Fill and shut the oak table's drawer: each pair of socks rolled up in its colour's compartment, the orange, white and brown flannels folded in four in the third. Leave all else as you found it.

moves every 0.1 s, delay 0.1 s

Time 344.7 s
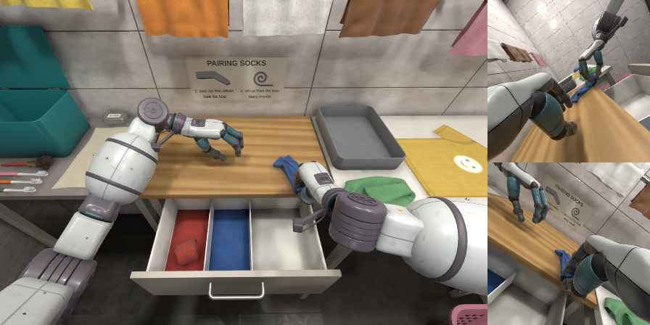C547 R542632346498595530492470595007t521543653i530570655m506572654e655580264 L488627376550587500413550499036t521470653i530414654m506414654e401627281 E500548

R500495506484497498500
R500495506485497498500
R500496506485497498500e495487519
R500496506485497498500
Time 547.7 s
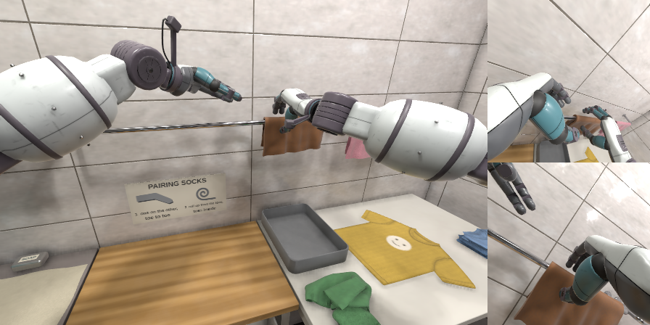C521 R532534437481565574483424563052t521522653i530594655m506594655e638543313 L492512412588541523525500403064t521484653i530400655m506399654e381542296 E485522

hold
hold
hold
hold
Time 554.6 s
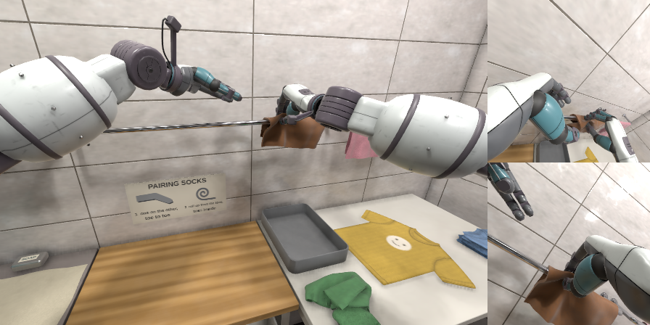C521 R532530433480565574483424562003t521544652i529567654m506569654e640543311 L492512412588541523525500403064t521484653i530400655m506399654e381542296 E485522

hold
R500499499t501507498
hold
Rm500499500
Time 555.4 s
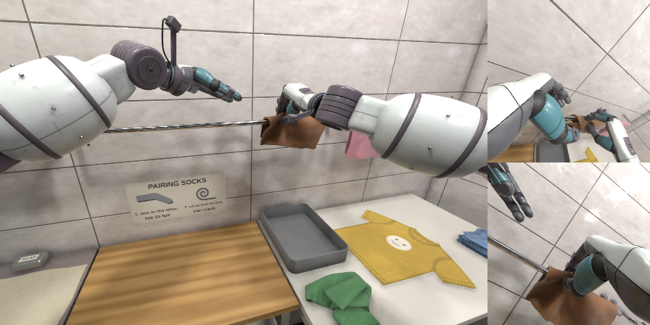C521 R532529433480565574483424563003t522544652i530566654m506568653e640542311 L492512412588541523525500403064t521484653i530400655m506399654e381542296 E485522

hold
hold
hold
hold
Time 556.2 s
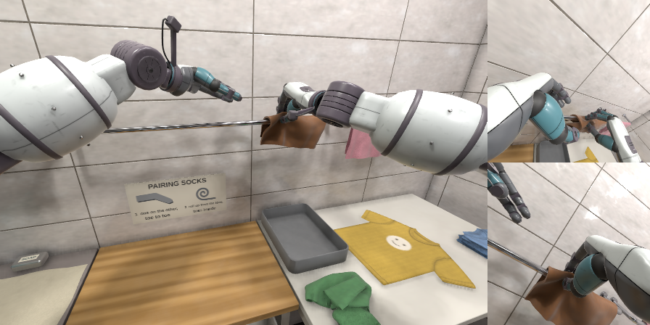C521 R533528433479568571485426566003t522544652i530566654m506568653e640541311 L492512412588541523525500403064t521484653i530400655m506399654e381542296 E485522

R501494503492498503500
R501493503492499503500
R501494503492499503500e497489502
R501493503492499503500
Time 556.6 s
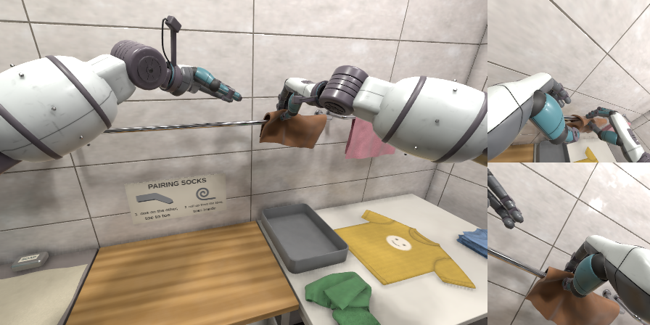C521 R533526434474575561486435575003t522544652i530566654m506568653e638537312 L492512412588541523525500403064t521484653i530400655m506399654e381541296 E485522

R501493503491498503500
R501493503491498503500
R502494503492499503500
R502494503492499503500
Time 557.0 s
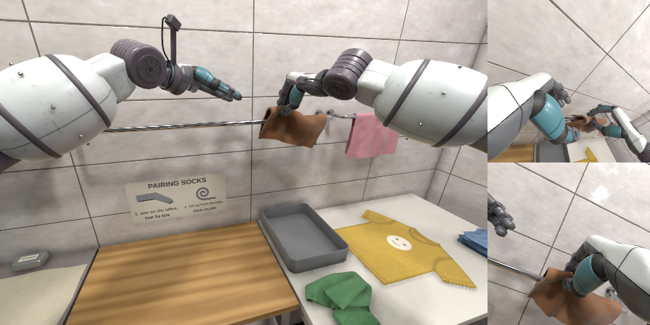C521 R533523434469580552487443581003t521544652i530566654m506567653e636534313 L492512412588541523525500403064t521484653i530400655m506399654e381541296 E485522

R502494503492499503500m500499500
R501493503492498503500
R501494503492498503500
R501494503492499503500
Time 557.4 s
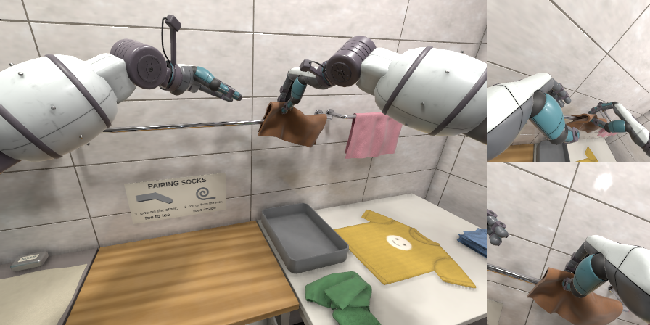C521 R534521435464584541488452587002t521544652i530566654m506567653e634531315 L492512412588541523525500403064t521484653i530400655m506399654e381541296 E485522

R501494503492499503500
R501494503492498503500e493492505
R502494504492498503500e493492506
R502494504492499503500e492493506
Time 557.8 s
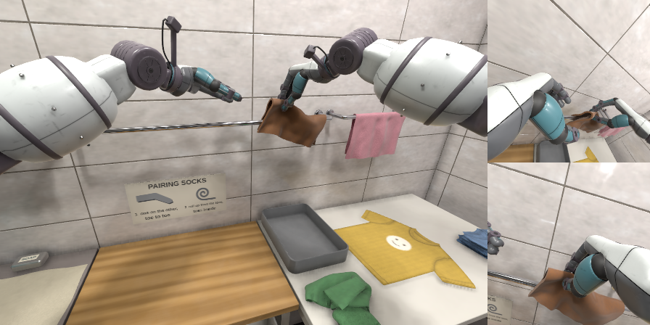C521 R534519437459586530488462592002t521544652i530566654m506567653e631529318 L492512413588540523525500403064t521484653i530400655m506399654e381542296 E485522

R501497504492499503500e491495506 Le500501501
R501495503492499503500
R501495502493499502500
R501494501496499502500
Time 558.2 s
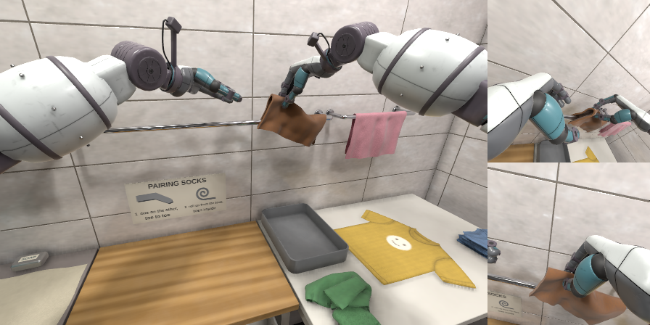C521 R534517437456587520487472595002t521544652i530566654m506567653e628527319 L492512412588541523525500403064t521484653i530400655m506399654e381541295 E485522

R500498501
R500500500499500500500
hold
hold
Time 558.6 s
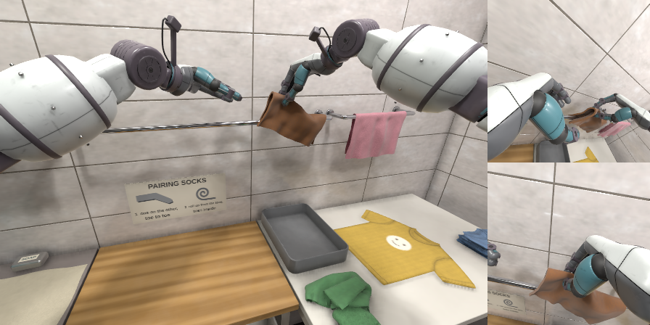C521 R534516437455587518487474596002t521544652i530566654m506567653e627526320 L492512412588541523525500403064t521484653i530400655m506399654e381541296 E485522

hold
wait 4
L504502503t500497500i500502500m500502500
L509504507500499501500i500501500m500500501
L516507512t500493500i500503500m500501500
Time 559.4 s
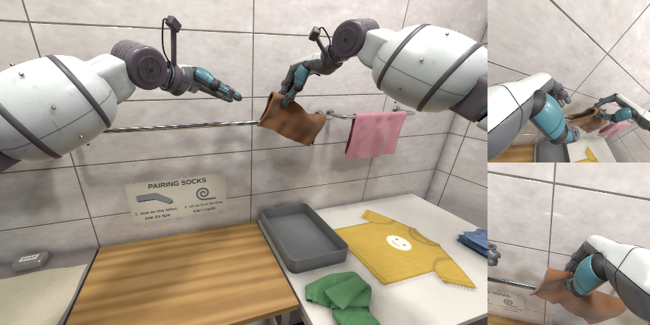C521 R534516437455587518487474596002t521544652i530566654m506567653e627526320 L493513413588541523525500403062t521483653i530400655m506400654e383541297 E485522

L520507516500499501500t500499500m500502500
L522509517500499501500t500499500m500502500e520498513
L522508517501499501500t500502500i500501500m500503500e520496512
L521509516501498501500t500501500
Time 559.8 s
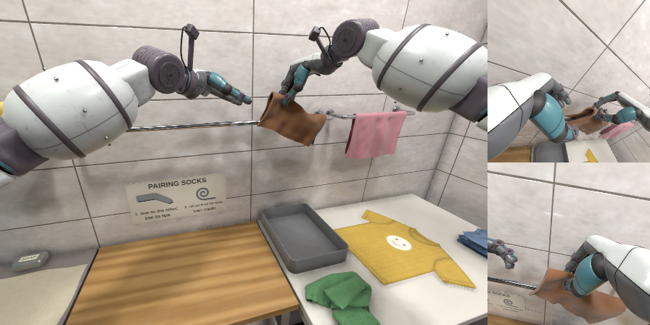C521 R534517437455587518487474596002t521544652i530566654m506567653e627526320 L502516420587542524526501404058t521480653i530403655m506402655e391541302 E485522

L519509516500498501500
L517508513500499501500
L513505510500499501500
L506503505
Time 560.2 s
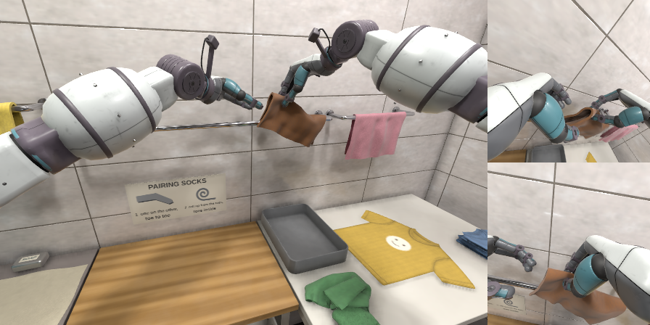C521 R534517437455587518487474596002t521544652i530566654m506567653e627527320 L509520426586544526528501404057t521481653i530403655m506403654e398541306 E485522

hold
hold
hold
hold
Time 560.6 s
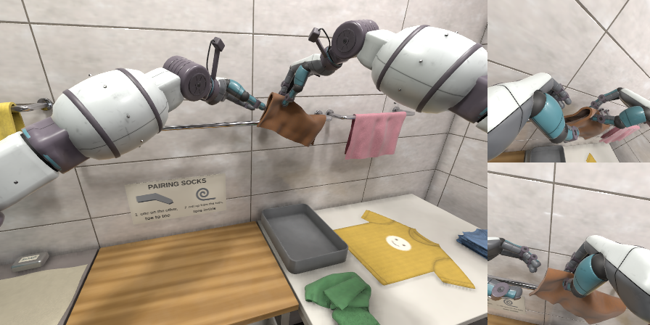C521 R534517437455587518487474596002t521544652i530566654m506567653e627527320 L510520427586544526528501404057t521481653i530403655m506403654e399541307 E485522

hold
L503502501
L506503502
L509504503
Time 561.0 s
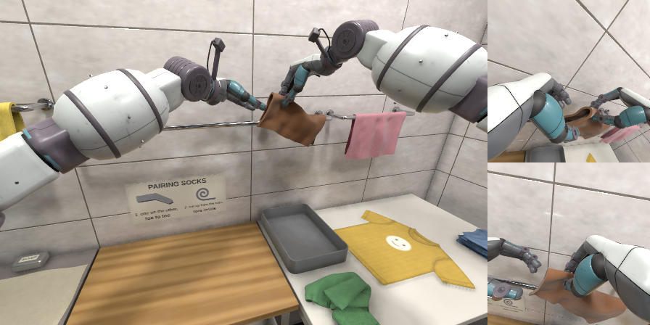C521 R534517437455587518487474596002t521544652i530566654m506567653e627527320 L511521427586544526528501404057t521481653i530403655m506403654e400541307 E485522

L511505504
L513506504
L513507504e508499504
L512506504
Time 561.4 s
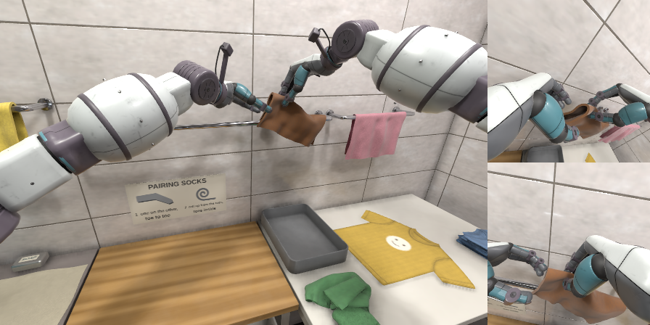C521 R534517437455587518487474596002t521544652i530566654m506567653e627526320 L517523429586544526528501404057t521481653i530403655m506403654e403541309 E485522

L511506503
L510504502
L507504502
L504502502
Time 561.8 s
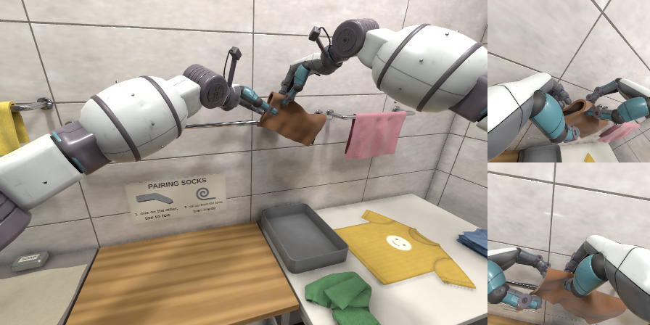C521 R534516437455587518487474596002t521544652i530566654m506567653e627526320 L520525429586544526528501404057t521481653i530403655m506403654e407542310 E485522

hold
hold
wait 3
Lt500497500i500504500m500503500
Lt500495500i500505500m500505500
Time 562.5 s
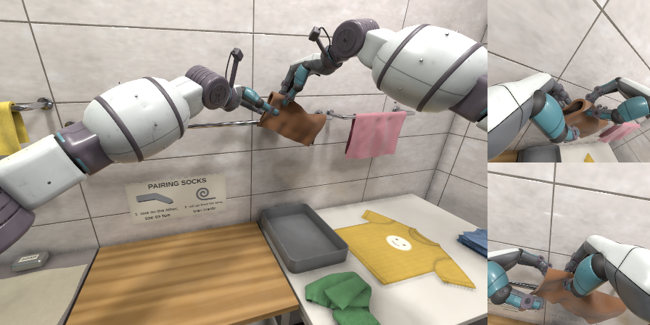C521 R534516437455587518487474596002t521544652i530566654m506567653e627526320 L520525430586544526528501404056t521480653i530404655m506404654e407542310 E485522

Li500506500m500505500
Lt500496500i500506500m500505500
Lt500496500i500506500m500505500
Li500506500m500505500
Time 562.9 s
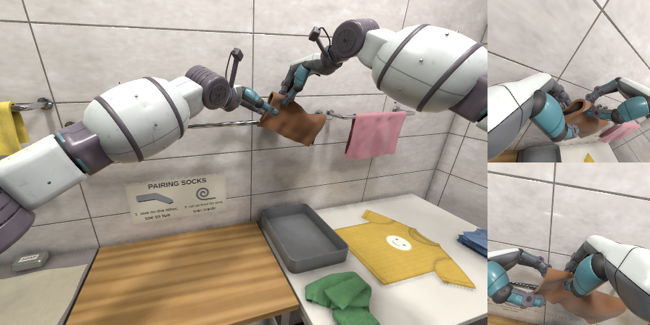C521 R534516437455587518487474596002t521544652i530566654m506567653e627526320 L520525430586544526528501404044t521475653i530412655m506411654e407542310 E485522

Lt500496500i500506500m500505500
Lt500496500i500506500m500505500
Lt500496500i500506500m500505500
Lt500496500i500506500m500505500
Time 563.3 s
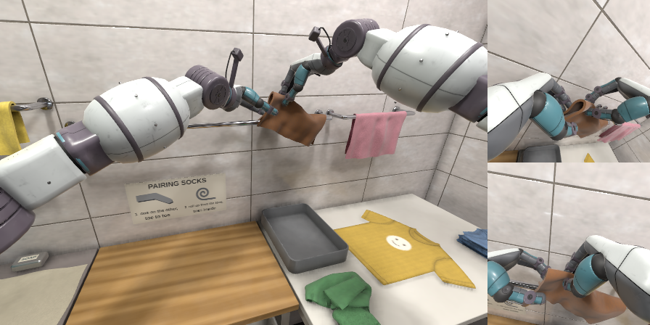C521 R534516437455587518487474596002t521544652i530566654m506567653e627526320 L520525430586544526528501404032t521471653i530419655m506417654e407542310 E485522

Lt500495500i500506500m500505500
Lt500495500i500507500m500505500
Lt500495500i500507500m500505500
Lt500495500i500507500m500505500
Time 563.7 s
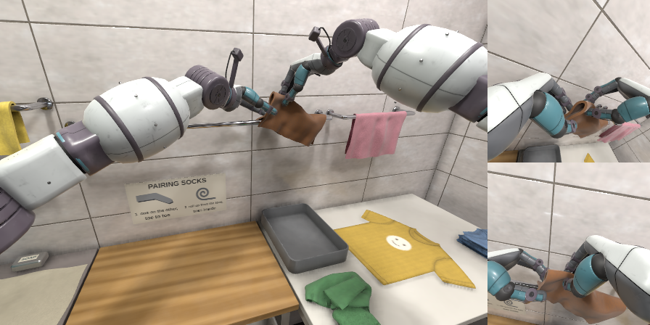C521 R534516437455587518487474596002t521544652i530566654m506567653e627526320 L520525430586544526528501404020t522465653i530427655m506423655e407542310 E485522

Lt500495500i500507500m500505500
Lt500495500i500507499m500505500
Lt500495500i500508499m500505500
Lt500495500i500507499m500505500
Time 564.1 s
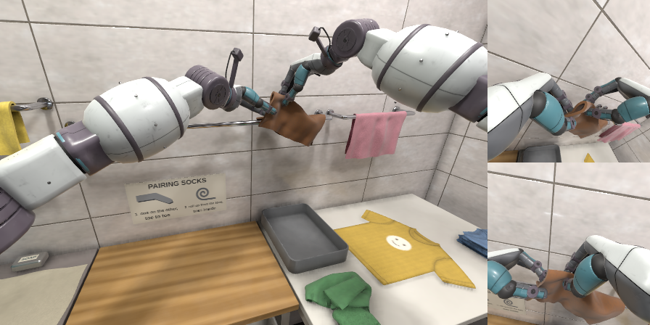C521 R534516437455587518487474596002t521544652i530566654m506567653e627526320 L520525430586544526528501404008t522460654i530434655m506429655e407542310 E485522

Lt500494500m500506500
Lt500493500m500506500
Lt500496499i500503499m500506500
Lt500494499i500504499
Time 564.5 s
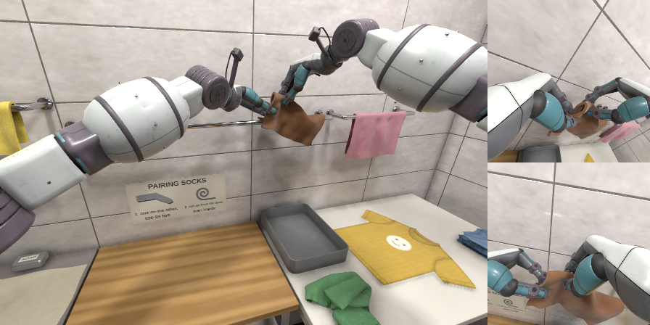C521 R534516437455587518487474596002t521544652i530566654m506567653e627526320 L520525430586544526528501404003t522459655i530436655m506436656e407542310 E485522

Lt500490498i500507498m500502499
Lt500486496i500509497m500502498
Lt500484495i499510496m500503497
hold
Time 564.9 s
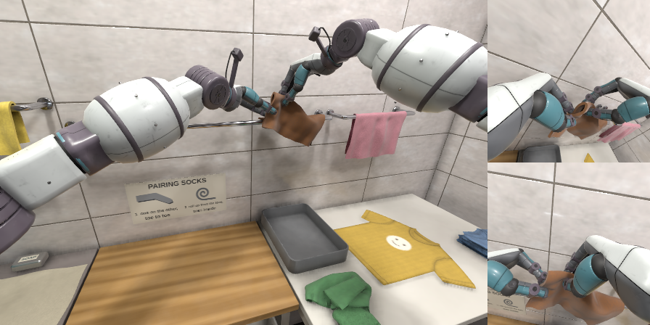C521 R534516437455587518487474596002t521544652i530566654m506567653e627526320 L520525430586544526528501404001t522457654i531436655m506436655e407542310 E485522

hold
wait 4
Rt501502500i500502500m500505501
Rt500491501i500514501m500515501
Rt500485501i500521501m500520501
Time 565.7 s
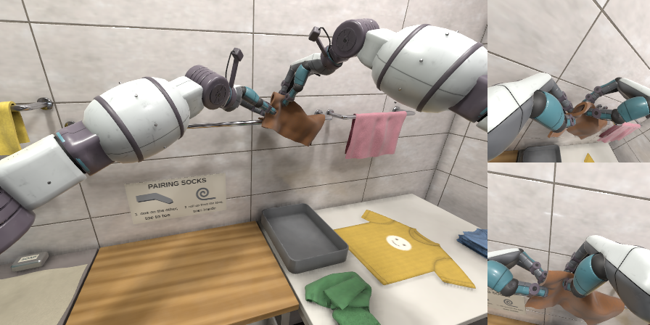C521 R534516437455587518487474596004t521543652i530567654m506570654e627526320 L520525430586544526528501404001t522456654i530435656m506436654e407542310 E485522

Rt500484500i500520500m500516500
Rt500490500i500511500
Rt500496500
hold
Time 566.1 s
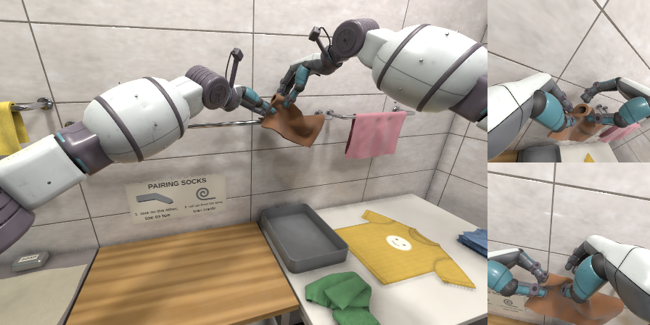C521 R534516437455587518487474596041t521527653i530588655m506588654e627526320 L520525430586544526528501404001t522456654i530435656m506436654e407542310 E485522

hold
hold
hold
hold
